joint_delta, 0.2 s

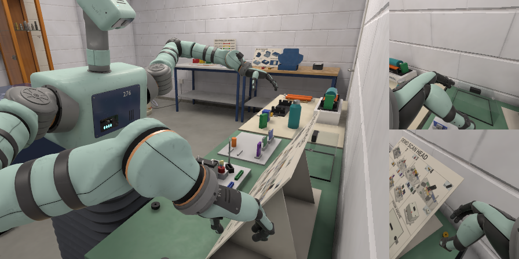R joints 65 66 -41 94 107 -71 44, 578 -206 181, -9 33 -94, 94 34 3, 44, tips 13 11 104, 20 67 105, 5 68 105. L joints 88 136 -94 114 -51 26 -157, 408 512 264, 49 -59 -64, -77 -64 0, 81, tips 13 9 104, 18 -86 105, 4 -88 105. Torso joints 238. Base. Camera 682 -500 469, -49 80 -36, 86 52 -2

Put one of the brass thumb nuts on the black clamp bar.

R503471486472463502467500t500500500i500500500m500500500 Lt500500500i500498500m500500500 B500500500
